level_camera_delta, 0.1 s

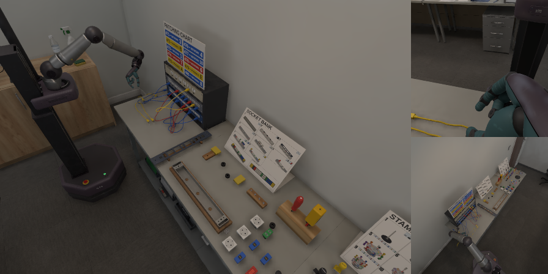R -502 889 1428, 34 79 -51, -83 0 -55, 14, tips 15 27 124, 15 68 125, 7 43 74, -10 40 66, -21 39 59. Base. Camera 1842, 2 70 71, 100 -2 0

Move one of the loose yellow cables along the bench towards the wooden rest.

R498550542500500500501t500500500i500500500m500500500r500500500l500500500 B500500500
